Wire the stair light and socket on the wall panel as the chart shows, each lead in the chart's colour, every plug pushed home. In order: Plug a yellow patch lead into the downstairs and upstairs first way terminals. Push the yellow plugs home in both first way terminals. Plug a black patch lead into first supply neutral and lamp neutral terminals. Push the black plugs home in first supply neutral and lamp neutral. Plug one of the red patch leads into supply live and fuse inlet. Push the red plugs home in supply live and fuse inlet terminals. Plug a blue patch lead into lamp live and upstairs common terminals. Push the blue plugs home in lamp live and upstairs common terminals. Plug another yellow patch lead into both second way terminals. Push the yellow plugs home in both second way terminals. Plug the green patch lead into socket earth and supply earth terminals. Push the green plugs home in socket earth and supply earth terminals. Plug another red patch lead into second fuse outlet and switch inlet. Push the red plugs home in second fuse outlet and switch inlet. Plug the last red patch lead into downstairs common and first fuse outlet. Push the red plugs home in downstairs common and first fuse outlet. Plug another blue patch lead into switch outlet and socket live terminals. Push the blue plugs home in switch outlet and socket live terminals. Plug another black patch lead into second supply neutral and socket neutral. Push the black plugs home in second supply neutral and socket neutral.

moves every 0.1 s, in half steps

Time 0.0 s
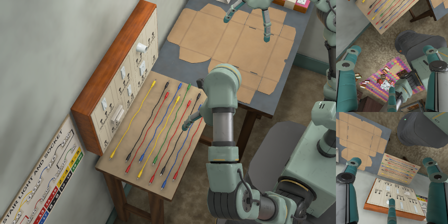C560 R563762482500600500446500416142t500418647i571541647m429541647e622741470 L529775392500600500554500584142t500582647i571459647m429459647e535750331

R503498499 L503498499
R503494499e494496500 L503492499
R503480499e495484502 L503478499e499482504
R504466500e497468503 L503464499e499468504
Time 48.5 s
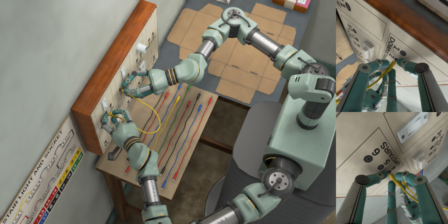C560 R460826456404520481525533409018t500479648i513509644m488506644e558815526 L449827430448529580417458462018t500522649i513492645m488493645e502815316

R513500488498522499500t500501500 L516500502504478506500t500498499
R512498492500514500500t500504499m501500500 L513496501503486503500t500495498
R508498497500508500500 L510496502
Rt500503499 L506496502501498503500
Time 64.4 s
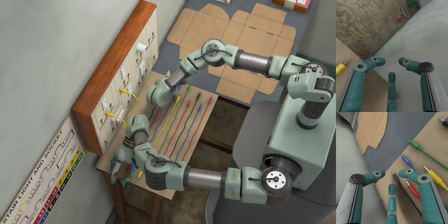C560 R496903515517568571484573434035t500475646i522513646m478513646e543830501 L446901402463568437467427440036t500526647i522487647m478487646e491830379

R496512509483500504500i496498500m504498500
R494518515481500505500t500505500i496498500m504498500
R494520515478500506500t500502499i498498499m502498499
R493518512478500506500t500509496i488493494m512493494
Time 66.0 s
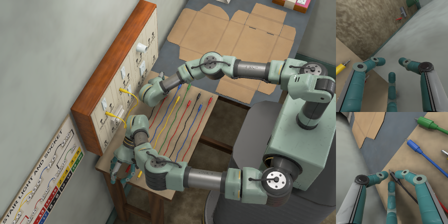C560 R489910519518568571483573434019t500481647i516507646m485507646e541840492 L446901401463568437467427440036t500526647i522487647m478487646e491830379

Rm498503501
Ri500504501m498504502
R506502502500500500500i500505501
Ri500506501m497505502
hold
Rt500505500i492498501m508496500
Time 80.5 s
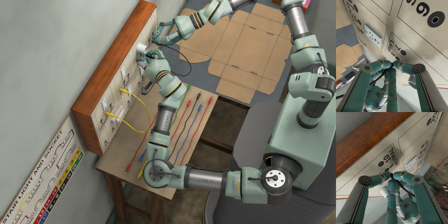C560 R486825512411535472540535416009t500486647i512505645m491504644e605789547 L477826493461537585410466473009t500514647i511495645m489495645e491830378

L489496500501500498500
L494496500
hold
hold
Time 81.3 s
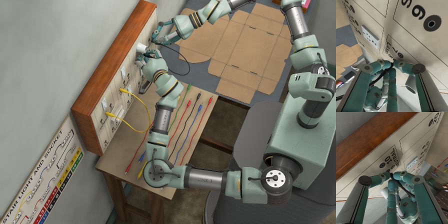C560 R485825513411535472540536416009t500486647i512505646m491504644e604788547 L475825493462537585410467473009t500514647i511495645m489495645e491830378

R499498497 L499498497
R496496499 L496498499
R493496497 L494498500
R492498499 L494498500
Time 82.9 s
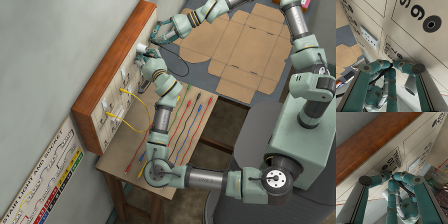C560 R483825514411535472540536416008t500487646i512506645m491505644e602785545 L474825494462537585409467473010t500512645i512493646m489494645e491830379

Rt500496500i503502500m497502500 Lt500504501i502499500m497498500
hold
Rt500495501m499501500 Lt500505502i501499500m500499500
Rt500495502 Lt500506502m501500500
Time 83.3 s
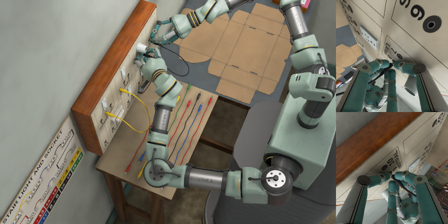C560 R483825514411535472540536416013t500486645i514508645m489507644e602785545 L474825494462537585409467474013t500513645i514492646m487492645e491830379

Rt500495502
R501500492502502501500t500494503 L499498497499498502500t500507502
R504502491501504503500 L501498496500494504500t500507503
R507504488502510505500t500493503i499500500 L508500497502488507500t500508503
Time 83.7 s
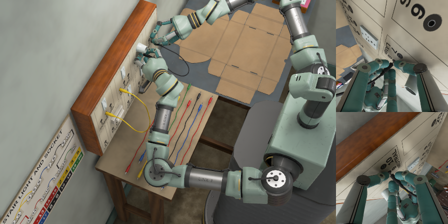C560 R484825513410535474539536415015t500484646i515508645m489507644e603790547 L475825494460536584410466472014t500515646i514492646m488493645e491830379

R510506487503518508500 L512502496505482510500t500508503
R512506485506524511500 L516504498506478513500
R514502486505526515500t500499500m501500500 L519504497507476516500
R511498487506520513500t500503499 L520502497506478513500i499500500
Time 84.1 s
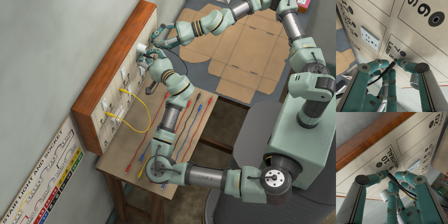C560 R485827511405529488524541412018t500479648i514508645m489507644e604806550 L477826494446530579418460459019t500521648i514492646m488493645e493834383

R511498489503514510500t500504499 L517500496505484510500t500499499
Rt500503499 L512498496502490505500t500497498i500500501m499500500
Lt500497499i501500500
Li500500499
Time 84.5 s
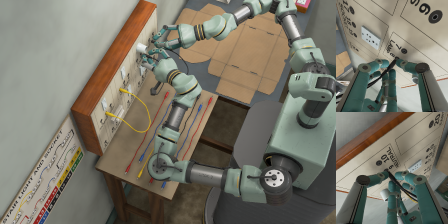C560 R486827511404527492519543412015t500483647i514508645m489507644e604810551 L478827493440527576422458454017t500519647i514492646m487493645e494837387

R500496496 Lt500499500i501500500m499499501
Lm498499501
hold
Lm499499501
Lm499499501
hold
Li501499500
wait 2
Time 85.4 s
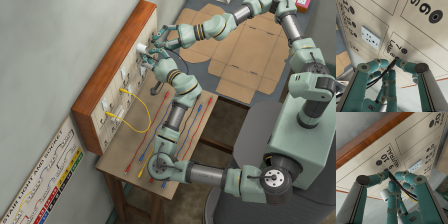C560 R486827511404527492519543412015t500483647i514508645m489507644e603810551 L478827493441527576422458454020t500518647i516491646m485491647e494837387

R501496498
hold
hold
hold
hold
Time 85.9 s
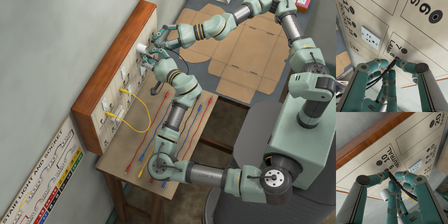C560 R486827511404527492519543412015t500483647i514508645m489507644e603810551 L478827493441527576422458454020t500518647i516491646m485491647e494837387

R503496499 L501498498
hold
L501498498
R501498498
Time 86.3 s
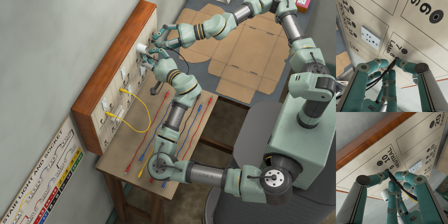C560 R486827511404527492519543412015t500483647i514508645m489507644e604810551 L478827494441527576422458454020t500518647i516491646m485491647e494837387

hold
hold
hold
Lt500495500i493504500m507504500
Li487508494m514508493
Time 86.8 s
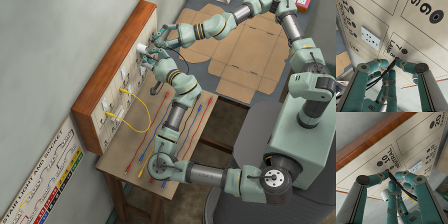C560 R486827511404527492519543412015t500483647i514508645m489507644e604810551 L478827494441527576422458454018t500517647i515491646m486492647e494837387

Li486508493m515508492
Li485508491m515508491
Lt500496499i485506491m515507491
Lt500494498i485505491m515506491
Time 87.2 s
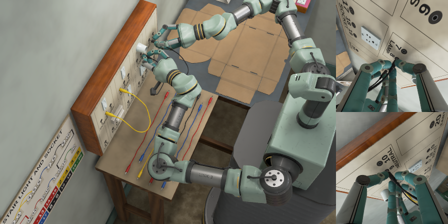C560 R486827511404527492519543412015t500483647i514508645m489507644e604810551 L478827493440527576422458454008t500516648i510496644m491497645e494837387

Lt500491497
Lt500489495
Lt500487494m515505490
hold
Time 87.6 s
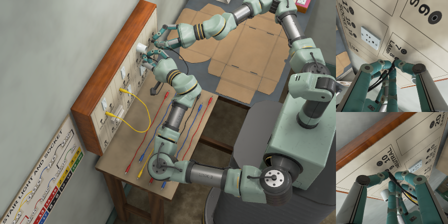C560 R486827511404527492519543412015t500483647i514508645m489507644e604810551 L478827493440527575422458454008t500515647i510496644m491496645e494837387

hold
Rt500504500i488493494m512493494
hold
Ri487493493m512493493
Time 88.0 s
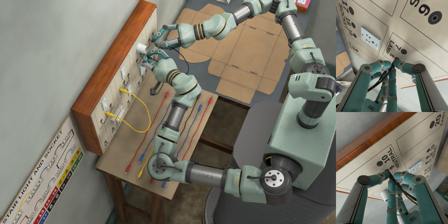C560 R486827511404527492519543412009t500484647i512505644m492504643e604810551 L478827493440527575422458454008t500514647i510495644m491495644e494837387

Rt500505499i485494492m513493491
Rt500508497i485495492m514494491
Rt500511496
Rt500513494
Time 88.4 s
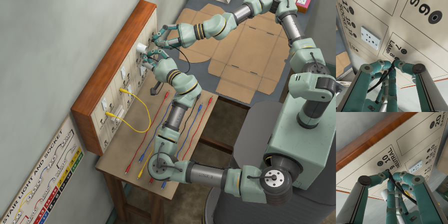C560 R486826512404527492519543412008t500484648i511505644m492502643e604810551 L478827493440527575422457454008t500514647i510495644m491495645e494837387

R500498496500500500500t500515492
hold
hold
hold
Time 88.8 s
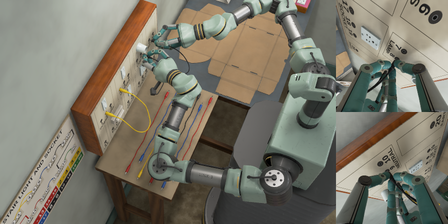C560 R486827512404526492519543411008t500486647i511506644m492504643e604810551 L478827493440527575422458454008t500514647i510495644m491495645e494837387

L501498498
R499496497 L498496499
R494496498 L496496500
R494496500 L493496502
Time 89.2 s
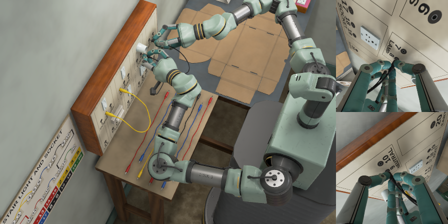C560 R486826512404527492519543412008t500486647i511506644m492504643e604810551 L478826494440527576422457454008t500514647i509494644m491495645e494837387

R492498499 L493498502
R494498500 L493498502
R494498500
hold
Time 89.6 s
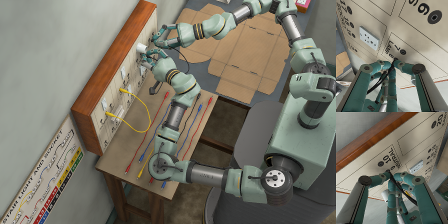C560 R485826512404527492519543412007t500487646i510507644m492504643e603810551 L477826494440527576422458454007t500513647i509494644m491495645e494837387

hold
hold
Rt500500501i489494494m511494493 Lt500501500i489505494m512505493
Rt500500501i496498498m504498498 Lt500501500i496502498m504502498
R499498497t500500499i501500500m499500500 L501498498i501500500m499500500
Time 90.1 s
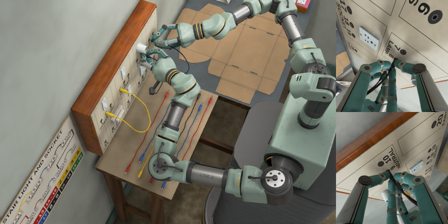C560 R485826512404527492519543412009t500485647i511507644m492504643e603810551 L477826494440527576422458454009t500515647i510495644m490495645e494837387

R499498497t500499499i502501500m498502500 L501498496t500500499i502498500m498498500
R501498496i501501500m499501500 L504498495t500501500i502498500m498498500
R506496496
L507496494t500501500
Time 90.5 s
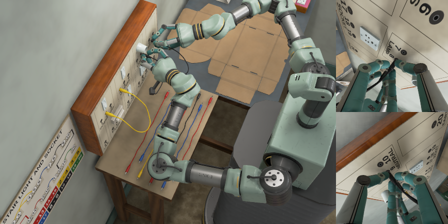C560 R485827512404527492519543412013t500484647i513508645m490506643e603810551 L477827494441527576422458454014t500516647i512492645m488493645e494837387

Lt500501500
Li499501500
hold
hold
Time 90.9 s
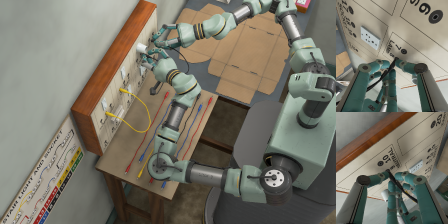C560 R486826512404527492519543412013t500484647i513508645m490506643e604810551 L478827494441527576422458454014t500517647i512493645m487493645e494837387

Rt500503500i501500502m497502503 Lt500497500i501500502m499499502
Rt500505500i499499502m499501503 Lt500495500i499501502m501500502
Rt500505500 Lt500495500i498501501m502501501
Rt500504500i496497500m503498501 Lt500495500i496502500m504502500
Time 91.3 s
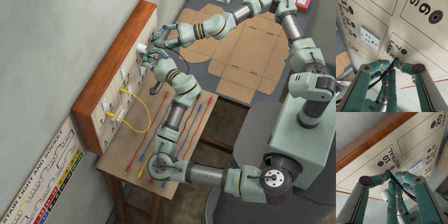C560 R486826512404527492519543412012t500488647i513508647m488507646e604810551 L478827494440527576422458454012t500513647i512493647m488493647e494837387

Rt500502499i497497498m502499499 Lt500494497i493504496m507504496
Rt500509495i488492493m510494494 Lt500489493i485509490m514508491
Rt500513493i483490489m515491490 Lt500487492i483510488m516509489
Rt500512493i484491490m514492491 Lt500489493i485508490m514507491
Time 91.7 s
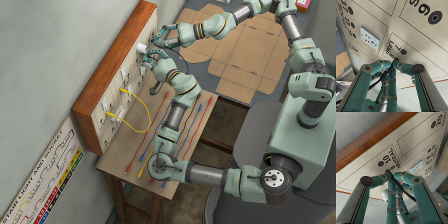C560 R485826512404527492519543412007t500490646i511506646m490505645e604810551 L477827494440527576422458454007t500511646i510495646m490495645e494837387

R502498494m513493492 Lt500488493i484509489m516508490
Ri485492491m513494492 Lt500486493i482510488m518509489
Rm514494492 L503496497t500483490i478512484m521511485
Rt500511494i484491490m514493491 Lt500481488i475513481m524513481
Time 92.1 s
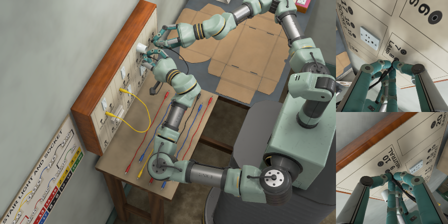C560 R485826512404527492519543412007t500490645i511507646m490505645e604810551 L477827494440527576422458454006t500511645i510495645m490495645e494837387

Lt500480488i474514480m525513481
hold
Li473514480m526513481
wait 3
R499496497i483491489m515494491 L503498499
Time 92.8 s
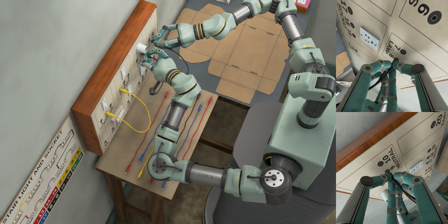C560 R485826512404527492519543412007t500490645i511506646m490505645e604810551 L477826494440527575422458454005t500510645i510495645m490495645e494837387

R496496500 L497498501
R490496503t500512493i482491488m516493490 L491498501
R485498505t500514492i479489486m518491488 L486498503
R483498506t500516491i477487484m521490486 L481498505
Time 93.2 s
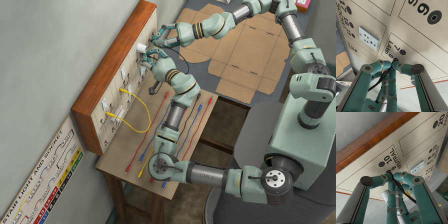C560 R484826512404526492519543412006t500491645i511507646m490505645e603810551 L477826494441527576422458454005t500509645i510494645m490494645e494837387

R482500508t500517490i475486482m523489484 L478498506
R482500508 L479498505t500483490i475514481
R484500507t500515491 L479500505
Ri477486483
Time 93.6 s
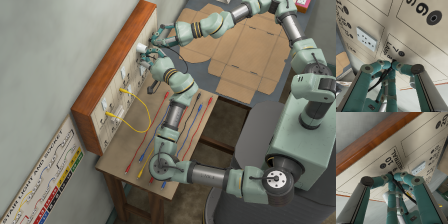C560 R483826513404527492519543412005t500493644i511508646m491506645e602809550 L475826495441527576422458454005t500508644i510494645m490494645e494836387

hold
Li474515480
Rt500514492i476486482m522489484
Rt500513492i477487483m521490485 Lt500485491i475514481m524514481
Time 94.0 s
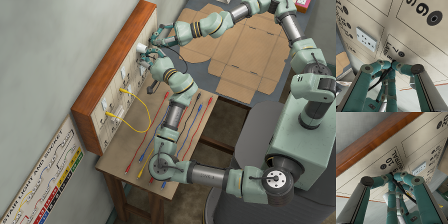C560 R483826513404527492519543412005t500492644i511507646m491506645e601809550 L475826495441527576422458454005t500508644i510494645m490494645e494836387

Rt500506497i488493494m511495494 L488500502t500493496i487507492m513507492
R496500499t500499500i500500501m500500501 L493500502t500501500i500500501m501500500
R497500497t500498500i501500500m499500500 L496500500t500502500i501500500m499500500
R500500496t500497500i502501500m498501500 L501500498t500503500i502499500m498499500
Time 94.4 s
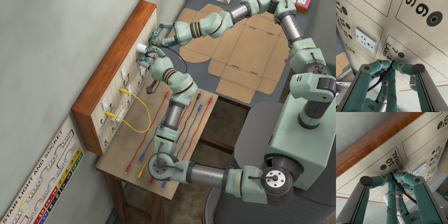C560 R482826513404527492519543412009t500491644i512508646m488506646e601809550 L474826495441527576422458454009t500510644i512493646m488493646e494836387

R502500494t500497500i502502499m498502499 L506498496t500503500i502499499
R507498494
R512496492t500498500i501500500 L511496494m499499500
R517496489 L516496491
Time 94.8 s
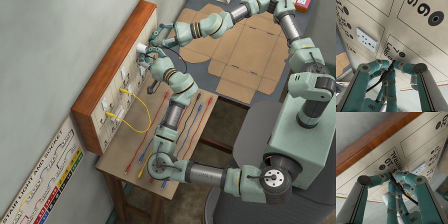C560 R483826513404527492519542412014t500487645i514509646m487508645e602810550 L475827495441527576422458454013t500513644i513492646m487492646e494836387

R522496487 L521496489
R525496486i499500500 L524496488
R520496487t500499501 L520496488t500500501
R513496490t500497501i501500500m499500501
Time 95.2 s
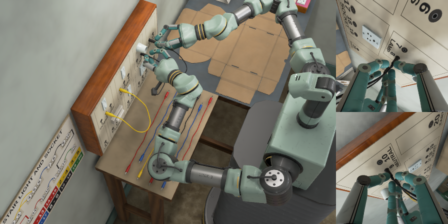C560 R487826511404527492519543412014t500486645i513509646m487508645e604810551 L479826493441527576422458454014t500513645i513492646m487491646e494837387

Rt500496501m498501501 L504498495
Rt500497501 Lt500502500i501499500m499500500
Rt500498501 Lt500504501i502499501
Lm498500501
hold
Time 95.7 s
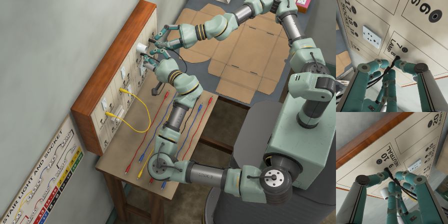C560 R487826511404527492519543412019t500483646i515509646m485509646e605810551 L479827493441527576422458454018t500517646i515491646m485491647e494837387

Lt500502501
Rt500505500i497498500m503498500
hold
Rt500505500i497498500m503498500
Rt500504500i497498500m503498500
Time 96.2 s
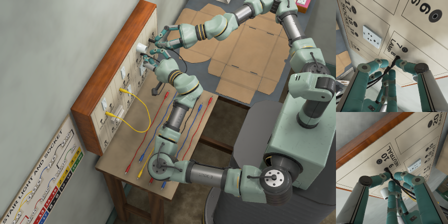C560 R487826511404527492519543412011t500488647i512507646m488507646e605810551 L479827493441527576422458454019t500518647i515491646m485491647e494837387

Ri497498500m503498500
Rt500502499i498498499m502499499
R501498496t500509495i490494494m510494494
Rt500511494i487492492m513493492
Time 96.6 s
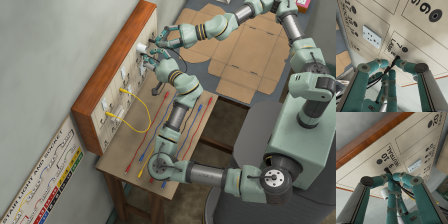C560 R487826511404527492519543412003t500491645i508505645m492505645e605810551 L479827493441527576422458454019t500518647i515491646m485491647e494837387

Rt500507497i491495495m508495496
Rt500503499i496498498m504498499
hold
Rm504498498
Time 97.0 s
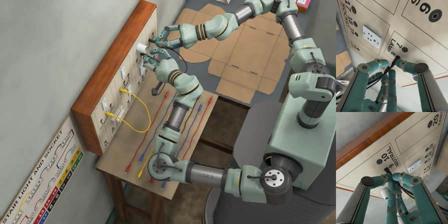C560 R487826511404527492519543412003t500491646i509505645m492505645e605810551 L479827493441527576422458454019t500518647i515491646m485491647e494837387

R499498497
R496498500
R490498503
R483498506t500504499
R477498508t500503499
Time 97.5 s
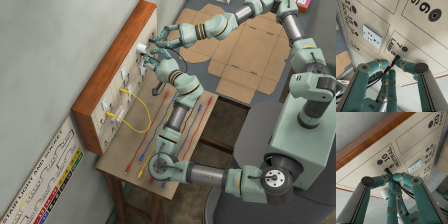C560 R487826511404526492519542412003t500493645i509506646m492506645e604810551 L480826493441527576422458454019t500518647i515491646m485491647e494837387

R472498511t500503499i494495497m505496497
R473500509i492494496m507495496
R477502504i493496496
R477502504t500495503i495497497m504497498
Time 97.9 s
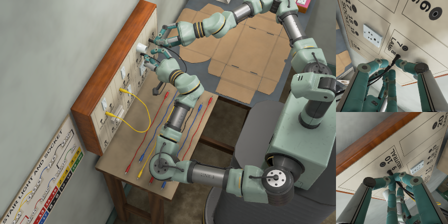C560 R485826513404526491520542412000t500500641i509505645m492506645e603809551 L480826493441527576422457454019t500518647i515491646m485491647e494837387

hold
hold
Rt500498501i493498497m507498497
Rt500501500i492499498m509500497
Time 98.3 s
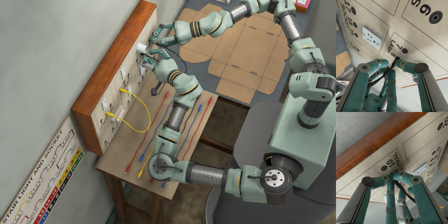C560 R482826514404527492519542411002t500495644i510503645m489503645e602809550 L479827493440527576422458454019t500518647i515491646m485491647e494837387

Rt500502499i492499497m509499496
Rt500501500i496499499m504500499
Rt500500499i500500499m499500500
Rt500498500i501501500m498501500
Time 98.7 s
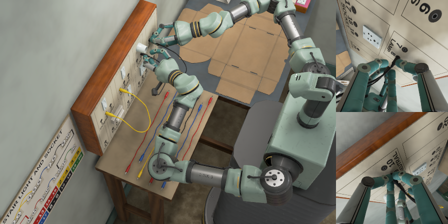C560 R483826514404527492519543412004t500494644i511503645m488502645e602809550 L479827493440527576422458454019t500518647i515491646m485491647e494837387

Rt500497500i502502500m497502500
Rt500496500i503503500m497503500
Rt500496500i503503499m497503500
Ri502501500
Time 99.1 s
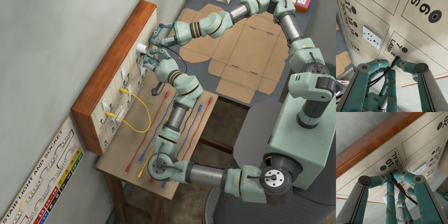C560 R482826513404527492519543412012t500490644i514505645m485505645e602810550 L479827493440527576422458454019t500518647i515491646m485491647e494837387

Rt500498500i501500500m500501500
Rt500499500i499500500m501500500
R504496495t500498501i500501500m501500500
R509496493t500496502i500502501m500502501
R514496491t500495502i501502501
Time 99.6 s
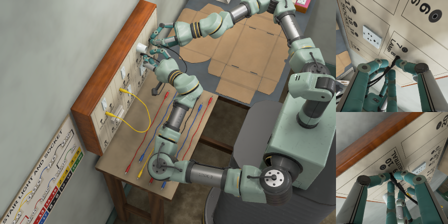C560 R483826513404527492519542412015t500486645i514507646m485506646e602810550 L479827493441527576422458454019t500518647i515491646m485491647e494837387

R515498489t500496502i501502501m500503501
R515498489t500497501
R511498489i501501501
Rm499501500
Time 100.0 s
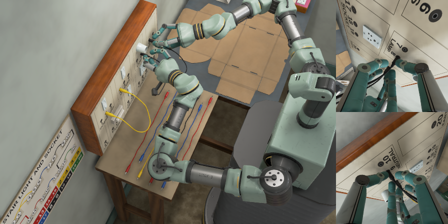C560 R485826512404527492519543412019t500482646i515508646m485509646e603810551 L479827493441527576422458454019t500518647i515491646m485491647e494837387

hold
Ri500501500
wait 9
Rt500504500i496497500m504498500
hold
Rt500504500i496497500m504498500
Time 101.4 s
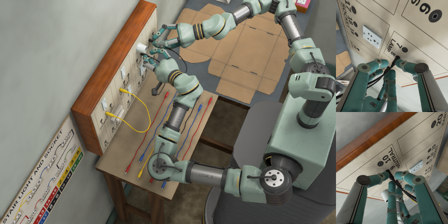C560 R485826511404527492519543412015t500485646i513507647m487508647e603810551 L479827493441527576422458454019t500518647i515491646m485491647e494837387

Rt500504500i496498500m504497500
Rt500501500i498499499m501499499
Rt500505498i493496496m506496497
hold
Rt500506498i493496497m507496497
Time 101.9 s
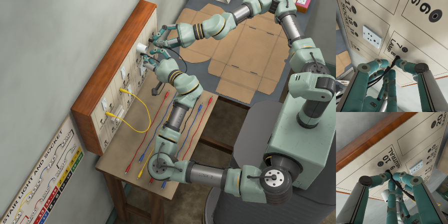C560 R485826512404527492519543412006t500488646i509505646m491505646e603810551 L479827493441527576422458454019t500518647i515491646m485491647e494837387

Rt500506497i492496496m507496496
Rt500507497i491495496m508496496
Rt500508496i490494495m509495495
Rt500508496i489494494m510495494
Rt500509496i488493493m511494494
R501496496t500510495i488493492m512494493
Rt500509495
hold
Rt500508496i489494493
hold
R498496499i488493493
R493496502
R488496504
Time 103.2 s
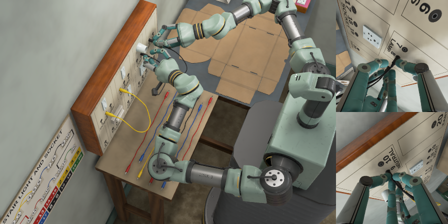C560 R485826512404527492519542412005t500490645i509505646m491505645e603810551 L480826493440527576422458454019t500518647i515491646m485491647e494837387

R483498506t500509495i486492491m513492492
R479498509t500510494i485490490m515491490
R477498510t500511494i483489489m517490489
R477498510t500512493i481488487m518489488
